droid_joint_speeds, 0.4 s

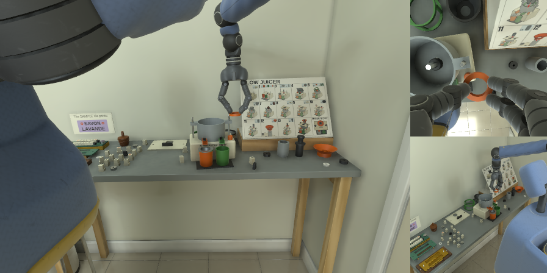R joints 119 42 -124 98 -76 16 -134, 802 -353 227, 1 -5 -100, 10 -99 5, 24, tips 0 -24 177, 15 23 178, -15 22 178. Torso joints 725. Base. Camera -116 -451 426, 91 24 -33, 24 -97 -4

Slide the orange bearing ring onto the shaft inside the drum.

[-0.08, -0.29, -0.02, 0.04, 0.17, -0.03, 0.03, 0.94, 0.000, 0.000, 0.000, 0.000, 0.000, 0.000, 0.000, 0.000, 0.000, 0.002, 0.000, 0.000, 0.000]
